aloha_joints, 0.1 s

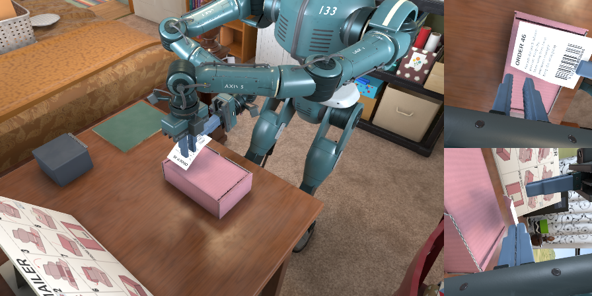R joints 78 24 -116 120 -12 -98 22, 489 -59 136, 98 2 -18, 18 1 98, 0. L joints 88 -5 -82 41 83 -94 -43, 580 -19 157, -1 0 -100, -100 -2 1, 16. Torso joints 379. Base. Camera 969 447 724, -54 -49 -68, -67 74 0
[1.539, -0.091, -1.429, 0.711, 1.445, -1.643, -0.759, 0.15, 1.357, 0.416, -2.023, 2.094, -0.214, -1.710, 0.381, 0.00, 0.379, 0.000, 0.000, 0.000]

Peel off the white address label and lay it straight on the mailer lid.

[1.539, -0.092, -1.429, 0.710, 1.445, -1.643, -0.759, 0.15, 1.329, 0.299, -1.994, 2.005, -0.185, -1.735, 0.371, 0.01, 0.379, 0.000, 0.000, 0.000]
